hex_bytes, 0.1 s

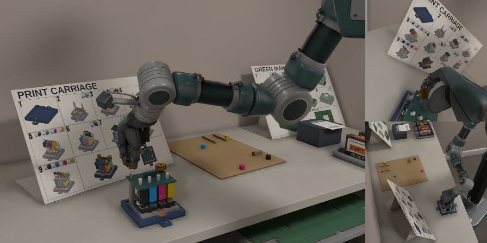R -115 320 826, 0 100 0, -49 0 87, 15, tips 15 31 124, 24 61 126, 6 60 125, -10 43 56, -22 42 51. Base. Camera 445, 0 26 97, 100 -1 0

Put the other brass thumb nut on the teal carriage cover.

7FF80D80C800800800FF3800800800800800800800800800800800800800800800800800800
